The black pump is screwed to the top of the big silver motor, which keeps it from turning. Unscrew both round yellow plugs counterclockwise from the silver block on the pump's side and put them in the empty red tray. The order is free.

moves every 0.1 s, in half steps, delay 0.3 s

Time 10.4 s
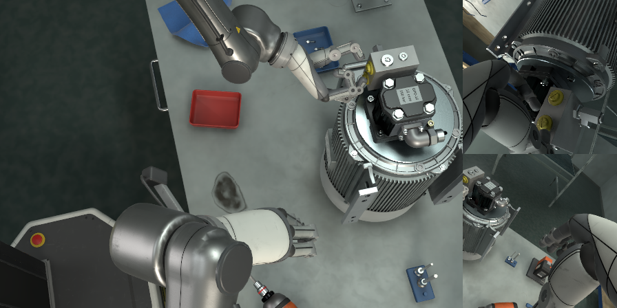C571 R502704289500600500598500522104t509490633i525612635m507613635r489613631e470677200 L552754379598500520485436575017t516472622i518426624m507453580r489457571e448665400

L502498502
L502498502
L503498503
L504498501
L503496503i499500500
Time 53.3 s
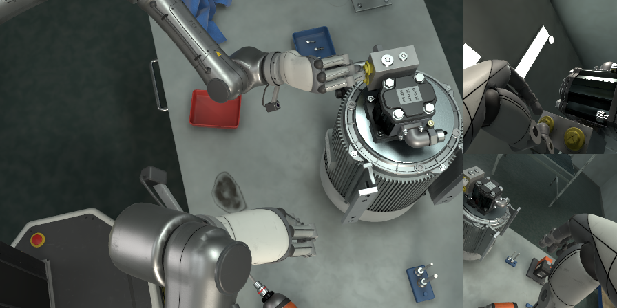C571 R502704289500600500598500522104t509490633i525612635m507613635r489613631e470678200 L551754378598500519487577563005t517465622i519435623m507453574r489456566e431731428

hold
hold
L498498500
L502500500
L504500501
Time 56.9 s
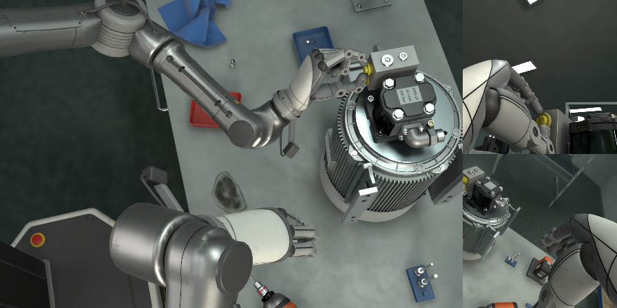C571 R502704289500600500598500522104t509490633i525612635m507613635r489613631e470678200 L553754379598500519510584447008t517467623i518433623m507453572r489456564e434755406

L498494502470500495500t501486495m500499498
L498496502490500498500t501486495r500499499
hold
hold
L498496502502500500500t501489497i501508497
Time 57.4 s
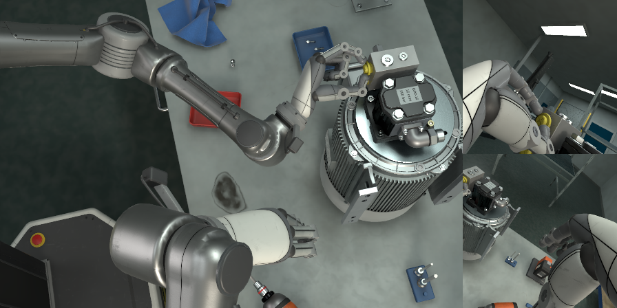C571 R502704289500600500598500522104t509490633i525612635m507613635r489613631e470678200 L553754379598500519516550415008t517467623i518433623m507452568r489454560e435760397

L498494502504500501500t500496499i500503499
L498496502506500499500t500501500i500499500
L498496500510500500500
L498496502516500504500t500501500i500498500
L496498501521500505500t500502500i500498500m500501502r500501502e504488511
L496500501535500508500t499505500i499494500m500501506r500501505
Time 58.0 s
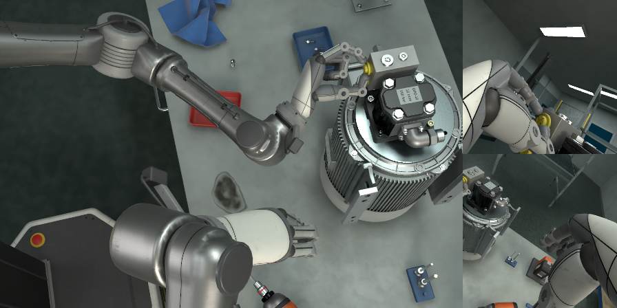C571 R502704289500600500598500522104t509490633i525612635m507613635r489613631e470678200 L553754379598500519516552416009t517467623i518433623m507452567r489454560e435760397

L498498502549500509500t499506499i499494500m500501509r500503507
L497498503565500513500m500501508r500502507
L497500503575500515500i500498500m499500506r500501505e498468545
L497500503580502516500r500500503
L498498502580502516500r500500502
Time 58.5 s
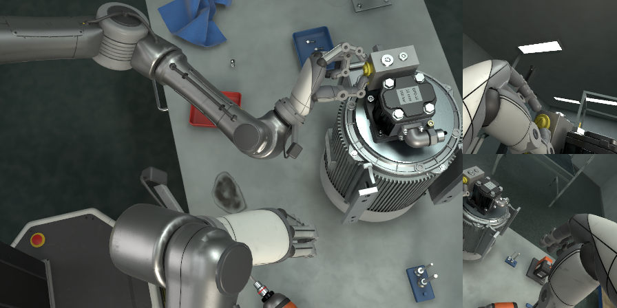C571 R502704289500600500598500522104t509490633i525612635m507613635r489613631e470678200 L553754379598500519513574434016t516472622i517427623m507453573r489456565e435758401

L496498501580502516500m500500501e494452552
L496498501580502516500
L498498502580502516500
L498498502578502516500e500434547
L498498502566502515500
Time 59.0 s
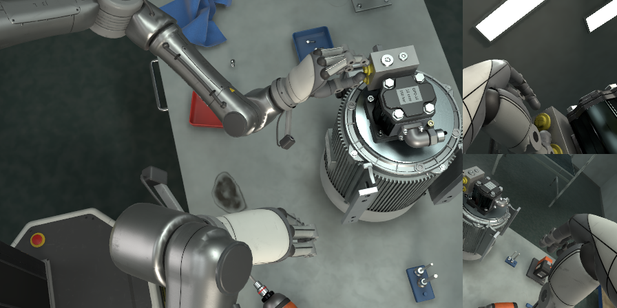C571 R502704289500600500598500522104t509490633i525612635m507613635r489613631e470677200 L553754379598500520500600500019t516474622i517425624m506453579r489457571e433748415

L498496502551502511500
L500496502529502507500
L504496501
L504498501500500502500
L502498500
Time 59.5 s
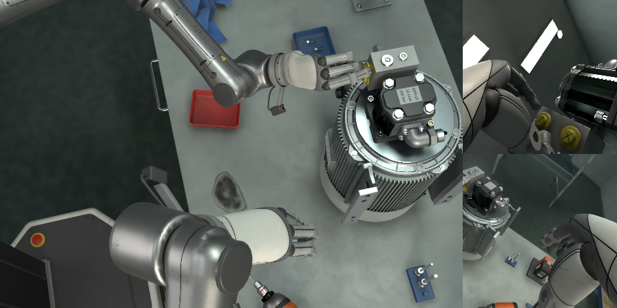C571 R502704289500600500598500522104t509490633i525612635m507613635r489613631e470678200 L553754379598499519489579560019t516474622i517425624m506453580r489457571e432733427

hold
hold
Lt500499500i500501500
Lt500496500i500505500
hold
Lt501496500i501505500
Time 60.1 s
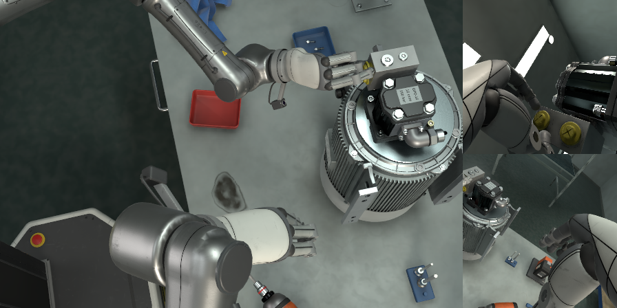C571 R502704289500600500598500522104t509490633i525612635m507613635r489613631e470678200 L554754380598500519488577563019t516474622i517425623m506453580r489457571e432732427

Lt501496500i501505500
Lt501496500i501505500
L498498500t500501500i500501500
Lt500498499i500503498m500500499r500500499
Lt500497499m500500497r500500497
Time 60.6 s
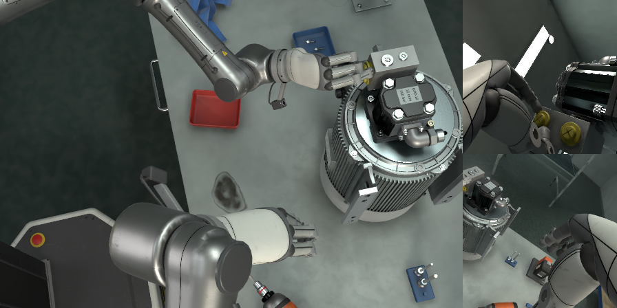C571 R502704289500600500598500522104t509490633i525612635m507613635r489613631e470678200 L554754380598500519488577563011t516469622i518431624m507453580r489457571e432732427

Lt500496499i500504498m500500496
Lr500500497
Lm500500497r500500497
Lm500500497r500499497
Lm500500497
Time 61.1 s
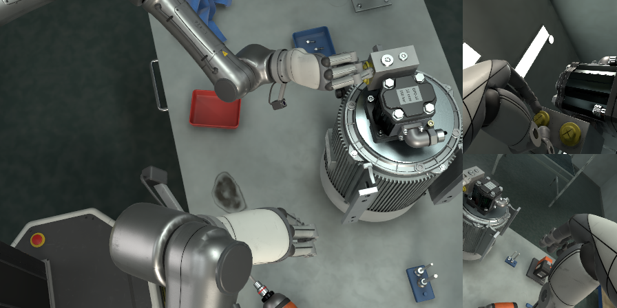C571 R502704289500600500598500522104t509490633i525612635m507613635r489613631e470678200 L554754380598500519488577563010t517469622i518431623m507453576r489457568e432732427

hold
Lm500499499r500499499
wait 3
L496498499
L494498499
L492498500
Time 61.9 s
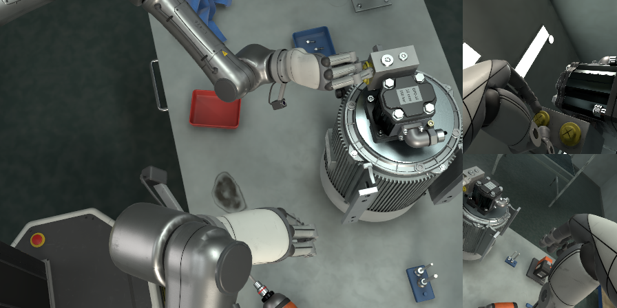C571 R502704289500600500598500522104t509490633i525612635m507613635r489613631e470678200 L554754380598500519488577563011t517469622i518431623m507452572r489455564e432732427

hold
L492498498
L492496498
L490496498
L490498500
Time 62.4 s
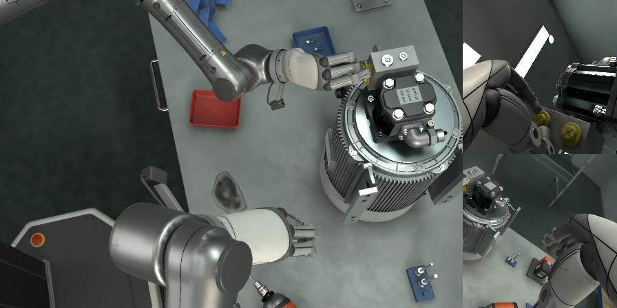C571 R502704289500600500598500522104t509490633i525612635m507613635r489613631e470678200 L553754380598500519488577563011t517469622i518432623m507452572r489455564e432732427

L488498499
L486496499
L484496496
L484498496
L486498497
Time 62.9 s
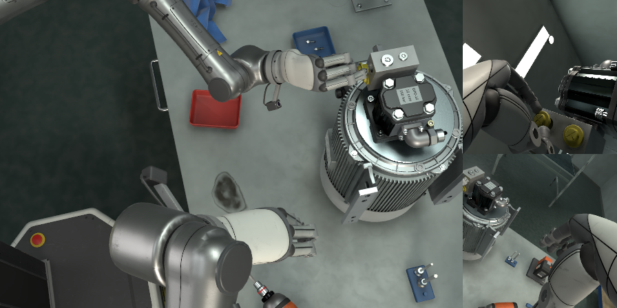C571 R502704289500600500598500522104t509490633i525612635m507613635r489613631e470678200 L551754379598500519488577563011t517469622i518432623m507452572r489455564e431732428

hold
L494498499
L496498499
hold
hold
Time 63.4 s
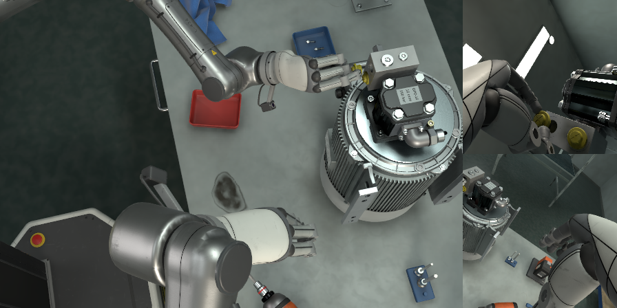C571 R502704289500600500598500522104t509490633i525612635m507613635r489613631e470678200 L549754379598500519488577563011t517469622i518432623m507452572r489455564e429732430

L488498497
L478498497e497496505
L462500496e489496512
L449502497e480500518
L433512499502500500500e468506525
L421520505e460508530
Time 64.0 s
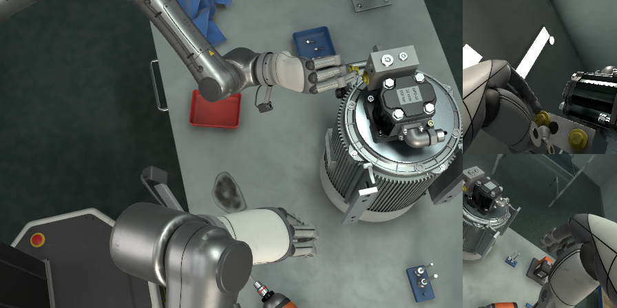C571 R502704289500600500598500522104t509490633i525612635m507613635r489613631e470678200 L547754378598500519488577563011t517469622i518432623m507452572r489455564e429731431

L413530513502500498500e454512531
L409542520504502499500e448514531
L410552527e447520527
L415560530502500500500
L423566534503500507500
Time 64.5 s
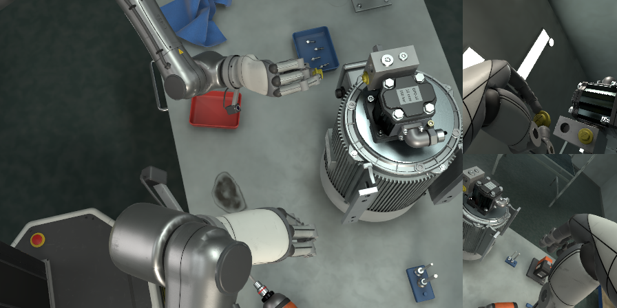C571 R502704289500600500598500522104t509490633i525612635m507613635r489613631e470678200 L529758379598501519487576564011t517469622i518432623m507452572r489455564e419732439

L429568535501500515500t499497499i500503500
L434566536499500524500t499497499
L443566536497500532500t499497499e466480523
L452562532496500534500t500496499
L459558528496502536500t500496500
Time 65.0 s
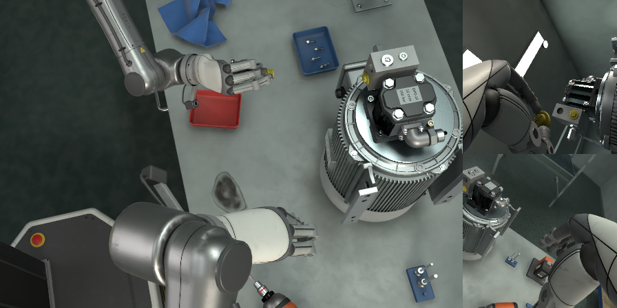C571 R502704290500600500598500522104t509490633i525612635m507613635r489613631e470678200 L508775387598506519483574566011t517469622i518432623m507452572r489455564e404736446

L463554527496502538500t500496500i501504499
L468552525496500538500t499496499
L472550522494500538500t500496499
L475550521494502538500t499495499i500504499
L477550521494502538500t499495499
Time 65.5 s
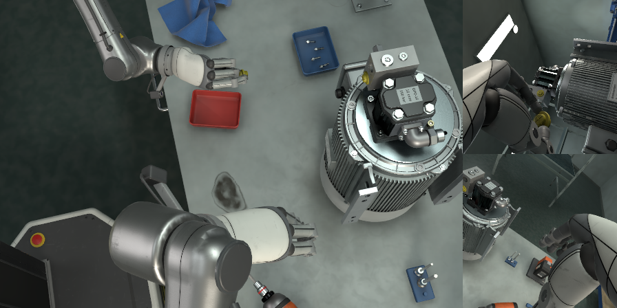C571 R502704290500600500598500522104t509490633i525612635m507613635r489613631e470678200 L495793396592536518461567564010t517468622i518432624m507452572r489455564e396729452

L479552520494500538500t499495499e514474501
L481552518494500538500t500495498e521474499
L484552517494500536500t500495498
L486554517494500538500t500495498
L486556517492500537500t499496499
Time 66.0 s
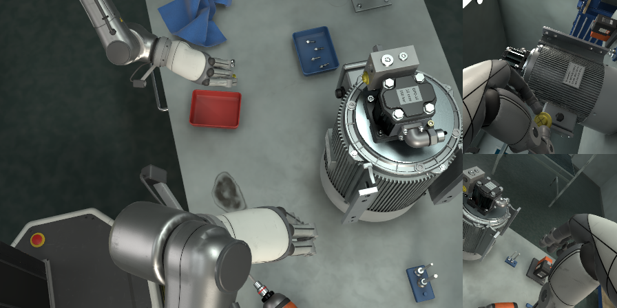C571 R502704290500600500598500522104t509490633i525612635m507613635r489613631e470678200 L488809402574565514441554560009t517468623i518433624m507452572r489455564e395723454

L488556516492500537500t499496499
L488560516494500538500t499496498
L491564514494500538500t499495498
L491570514494500538500t499495498
L491580512494500538500t499495499
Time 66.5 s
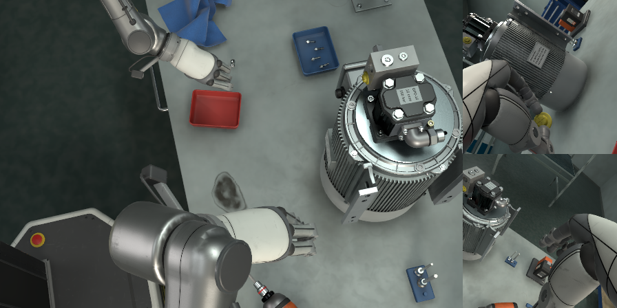C571 R502704290500600500598500522104t509490633i525612635m507613635r489613631e470678200 L484825407549587509426536557009t517468623i518433624m507452572r489455564e401720453

L493584511494500536500t499495499e565530455
L494584509495500530500t499496499e555542455
L496576507497500522500t499496498
L495564505499498512500t499496498
L498548502t499496498
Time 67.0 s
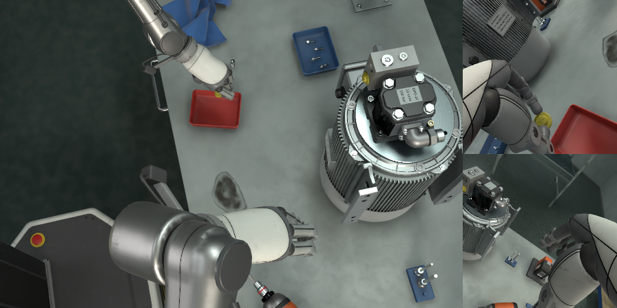C571 R502704290500600500598500522104t509490633i525612635m507613635r489613631e470678200 L480846410517598502418513556009t517467623i518433624m507452572r489455564e413724445

L498532500t499496499
L496518499t499495499
L498506500t499495499
Lt499496498
Lt499496498
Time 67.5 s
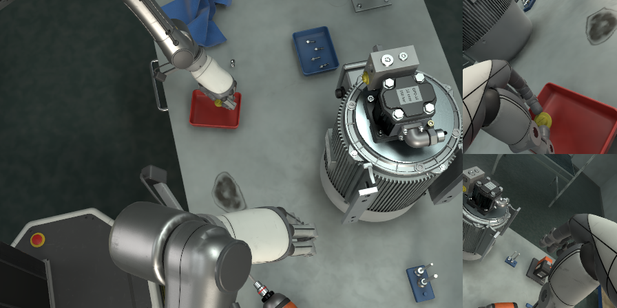C571 R502704290500600500598500522104t509490633i525612635m507613635r489613631e470678200 L480862411507600501417505556009t517468622i518433624m507452572r489455564e416737439

L498498500t499496498
Lt499495499
L500504498t499495499
L503510497t499495499
L503514497t499496498
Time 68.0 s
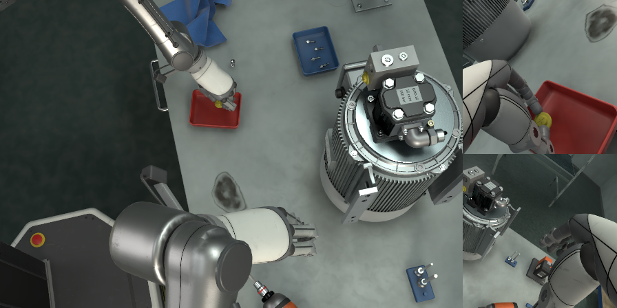C571 R502704290500600500598500522104t509490633i525612635m507613635r489613631e470678200 L480864411507600501417505556009t517468622i518433624m507452572r489455564e415738439

L500514498t499496498
L498512500t499496498
L498508500t499495499
Lt499495499
L498502498t499495499
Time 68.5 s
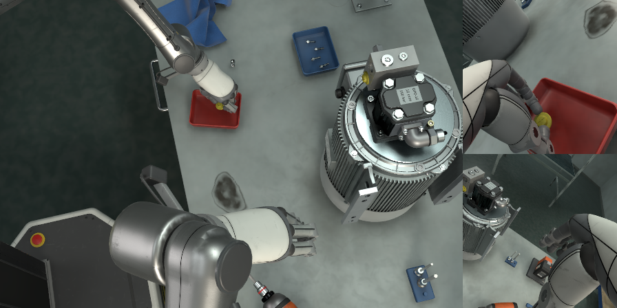C571 R502704290500600500598500522104t509490633i525612635m507613635r489613631e470678200 L480867411507600501417505556009t517468622i518433624m507452572r489455564e415742437

Lt499496498
Lt499496498
Lt499496498
Lt499495499
Lt499495499
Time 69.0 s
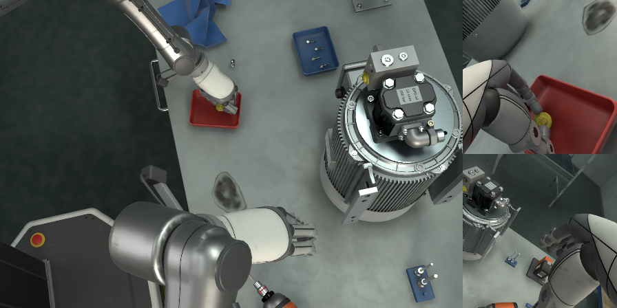C571 R502704290500600500598500522104t509490633i525612635m507613635r489613631e470678200 L480869411507600501417505556009t517467622i518433624m507452572r489455564e414744437

Lt499495499
Lt499495498
L500496498t499495498
Lt499495498
Lt499496499
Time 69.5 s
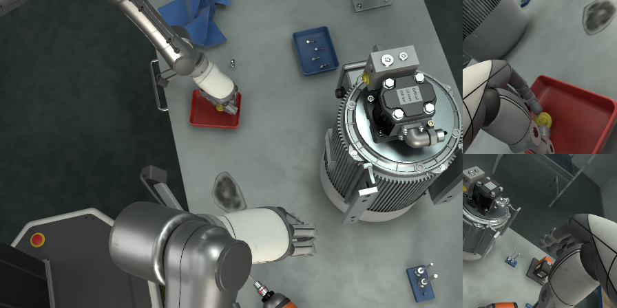C571 R502704290500600500598500522104t509490633i525612635m507613635r489613631e470678200 L480869411507600501417505555009t517468622i518433624m507452572r489455564e414744437

Lt499496499
Lt499495498
Lt499498499i500502499
Lt500500499i500501500
Lt500501500i500499500
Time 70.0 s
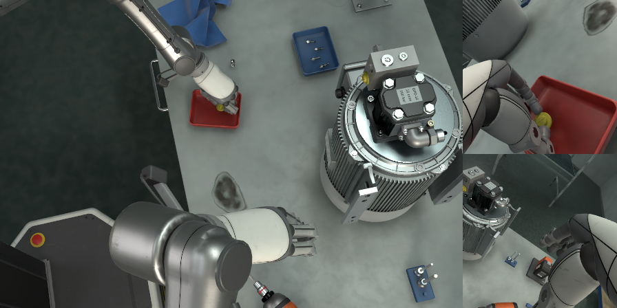C571 R502704290500600500598500522104t509490633i525612635m507613635r489613631e470678200 L481868411507600501417505555009t517468623i518433624m507452572r489455564e414744437

hold
Lt500501500i500498500
hold
Lt499505500i499494500m500500502r500501502
Lt499503500m500501505r500501504
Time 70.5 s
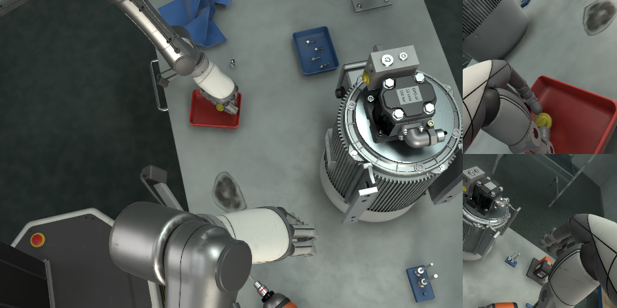C571 R502704290500600500598500522104t509490633i525612635m507613635r489613631e470678200 L481868411507600501417505555011t516469622i518432624m507452572r489455564e414744437

Lm500501506r500501505
Lm500500505r500501504
L498496500r500500503
L498492500m500500502r500500502
L498482498
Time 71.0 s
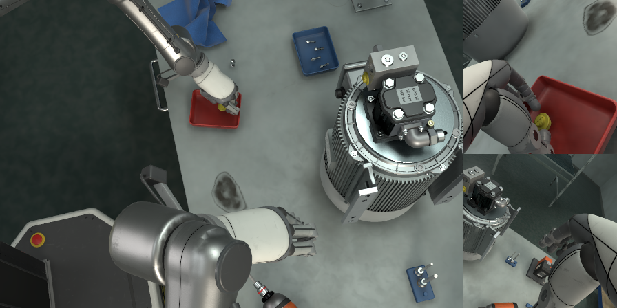C571 R502704290500600500598500522104t509490633i525612635m507613635r489613631e470678200 L481868411507600501417505555017t516473622i517426624m507453577r489456568e414744437

L498468498
L500452498
L501436496500502498500
L502418492502506492500
L503402488506512483500e496422528
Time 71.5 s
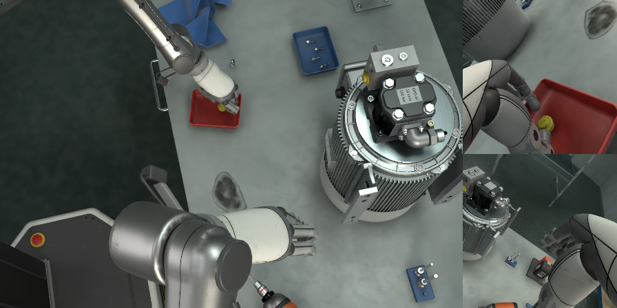C571 R502704290500600500598500522104t509490633i525612635m507613635r489613631e470678200 L481865411507600501417505555017t516473622i517426624m507453580r489456571e416740438

L505400485508518475500
L508406483509520471500
L510416482511522472500
L513422480513522470500
L513430478513522470500
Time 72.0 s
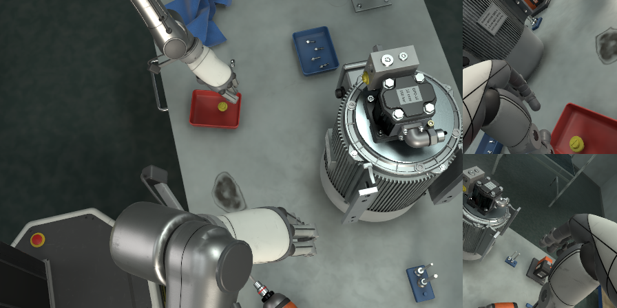C571 R502704290500600500598500522104t509490633i525612635m507613635r489613631e470678200 L482843409519598504423513562017t516473622i517426624m507453580r489456571e416720444

L513434478514522473500
L515436479517520471500
L515440479517520471500
L517444479519520471500
L517446477520518474500
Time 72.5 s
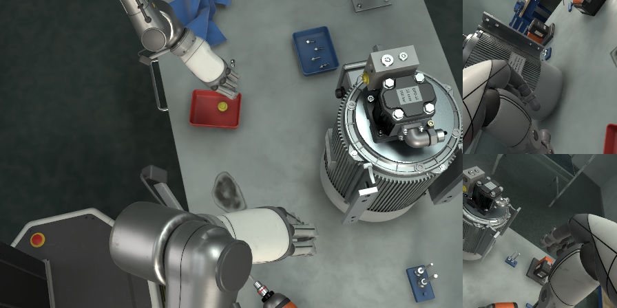C571 R502704290500600500598500522104t509490633i525612635m507613635r489613631e470678200 L487823405545589509441522578017t516473622i517426624m507453580r489456571e411709449

L518448475520516474500
L519450478520516474500
L521452478522516474500
L524452477525516473500
L526454475525514473500
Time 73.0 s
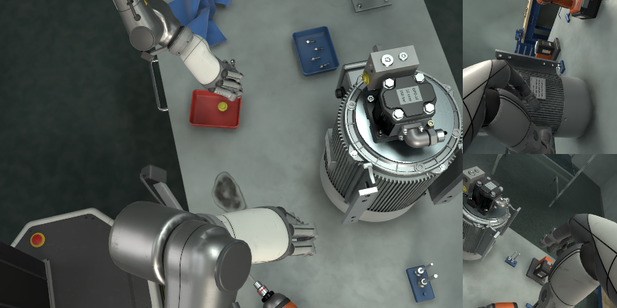C571 R502704290500600500598500522104t509490633i525612635m507613635r489613631e470678200 L492808399568572514461520590017t516473622i517426624m507453580r489456571e412702449

L528452476524512475500
L528454476526512475500
L530456474528510476500
L535456473528510476500
L539456474528508478500
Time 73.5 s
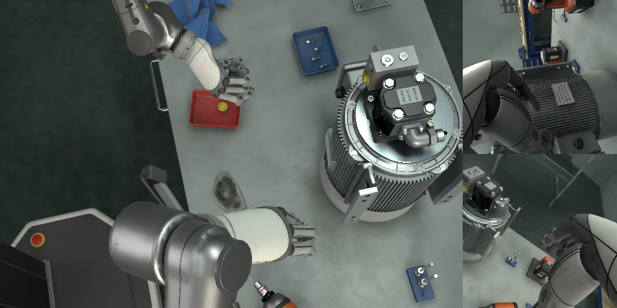C571 R502704290500600500598500522104t509490633i525612635m507613635r489613631e470678200 L500794393585550516477507597017t516473622i517426624m507453580r489456571e416696446

L543456475530506478500
L547456474530506476500
L553456473530506478500
L560456472532504478500
L570454473531502480500
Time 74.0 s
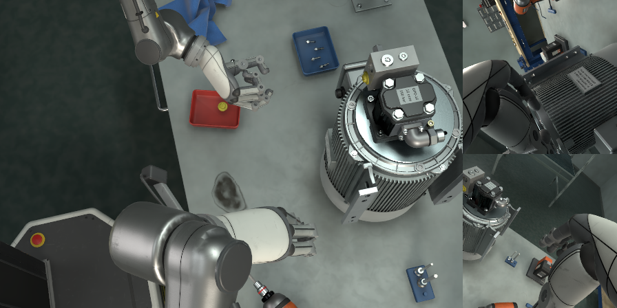C571 R502704290500600500598500522104t509490633i525612635m507613635r489613631e470678200 L511782387595526519485485598017t516473622i517426624m507453580r489456571e425690439

L582456473532500487500
L586462481528500494500
L583470488521500499500
L571478495514498501500
L557486503507498504500
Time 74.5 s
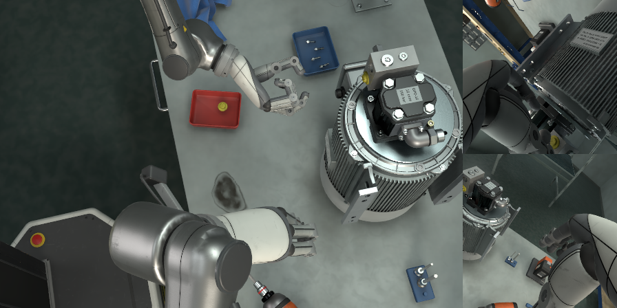C571 R502704290500600500598500522104t509490633i525612635m507613635r489613631e470678200 L529770380598502519484461591017t516473622i517426624m507453580r489456571e438683425

L544492506503500503500
L531498507
L523498507
L518498504
L514498503
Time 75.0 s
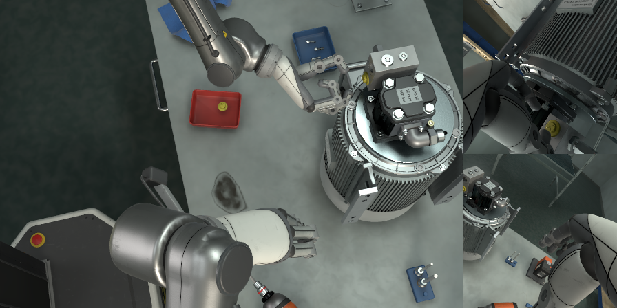C571 R502704289500600500598500522104t509490633i525612635m507613635r489613631e470677200 L548765378598500519484450585017t516473622i517426624m507453580r489456571e446680413

L510498502
L508498502
L504498501
L502498502
L500496502
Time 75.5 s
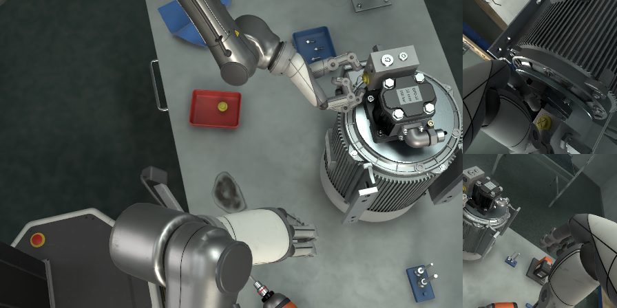C571 R502704289500600500598500522104t509490633i525612635m507613635r489613631e470678200 L553765379598500519484450585017t516473622i517426624m507453580r489456571e447682412

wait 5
L498498502
hold
Li500501499
L498498502
hold
L496498501t500498500i500501500
L496498501498500500500t501495500i501504501
L496498501496500499500t501495500
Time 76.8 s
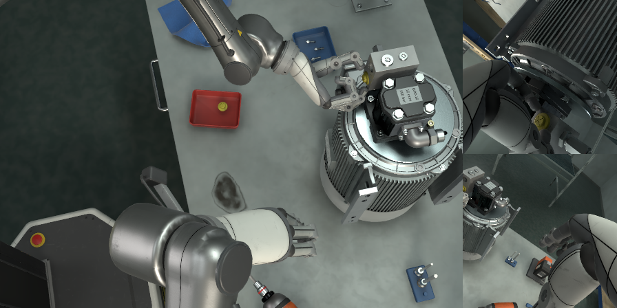C571 R502704289500600500598500522104t509490633i525612635m507613635r489613631e470678200 L554765380598500519484450585017t516473622i517426623m507453580r489456571e447682412

L498498502496500499500t501495500i500505500
L498498502496500499500t501495500i500505500
L498498500494500499500t501495500i500505500
L498498500494500499500t500499500i500501500
L498498500494500499500t501494498i501505497m500500499r500500499
L498498500493500496500t501492498i501507497m500500498r500500498
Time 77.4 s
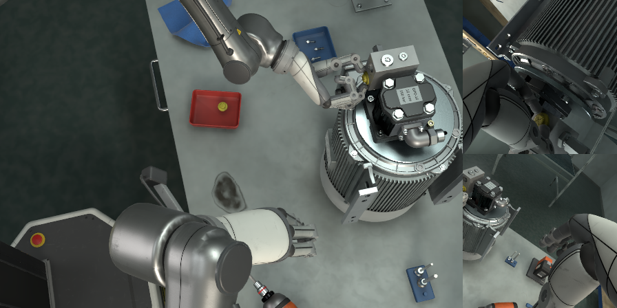C571 R502704289500600500598500522104t509490633i525612635m507613635r489613631e470678200 L554765380598501519484452586008t517466622i518431624m507453580r489456571e447683413

L498498500489500495500t501492497i501508497m500500497r500500497
L498498500486500497500t501491497m500500497
L498498502486500499500t501490497i501509497r500500498
L498498502486500497500t501489496m500500498
L498500502484500496500t501488496i502510496r500499498
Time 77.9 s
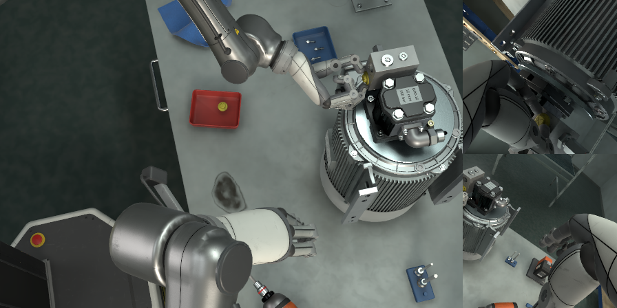C571 R502704289500600500598500522104t509490633i525612635m507613635r489613631e470678200 L554765380598500519483459590007t517466623i518432624m507453578r489456569e446687416

L498500502480500496500
L498500502477500495500t502486495i502511495m500500499
L498500502473500494500
L498498502463500492500t502485494i502513494m500499499r500500499
L498498502455500490500t502484494
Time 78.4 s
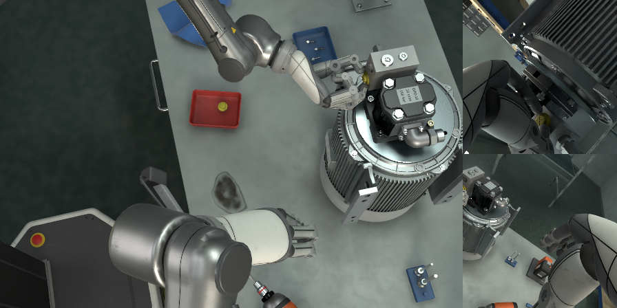C571 R502704289500600500598500522104t509490633i525612635m507613635r489613631e470678200 L554765380598501519482472594007t517466623i519432624m507453575r489456566e443692420

L498498502441500487500t502483494i502514494m500500499
L498500500430500484500t502483493i501515493m500500499r500500499
L498502500416500481500t502482493
L498502500404500478500t502481493i502516493m500500499e494618472
L498502498399500477500t502480492i503517492m500500499
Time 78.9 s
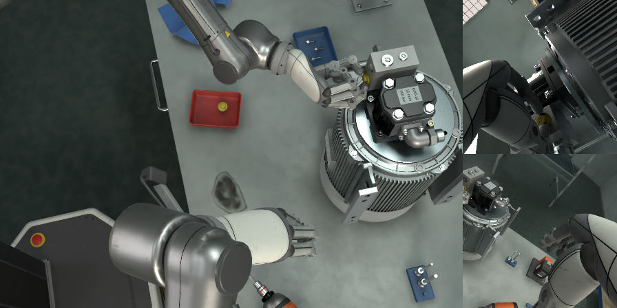C571 R502704289500600500598500522104t509490633i525612635m507613635r489613631e470678200 L554764380598501519481510598007t517466623i519433624m507452574r489455565e439708427

L499502496399500477500t502480492m500500499r500499499
L499502496399498477500t503479491i504518491e507598432
L499500496399498477500t503478491m500500499
L499498494401500478500t503478490i503519490r500500499
L500498492401500478500t503477490i501520490e512560419
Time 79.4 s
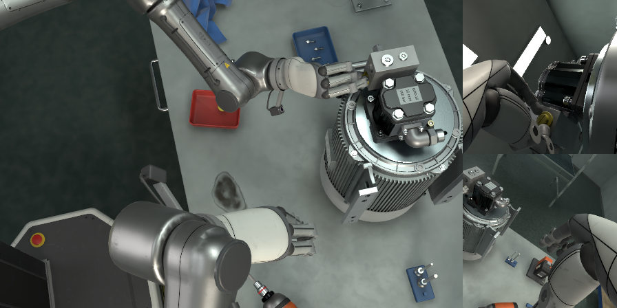C571 R502704290500600500598500522104t509490633i525612635m507613635r489613631e470678200 L554764380598501519488582556007t517466623i518433624m507453572r489455564e435735421

L499496494400498479500t504476489m500500499e516546422
L499494494398498479500t503475489i504521489
L499492496398500479500t504474489m500499499r500500499e513532435
L499490496401500478500t504473488i503522488e510520445
L499490494401500478500t504472487i500522487m500500499e509516451
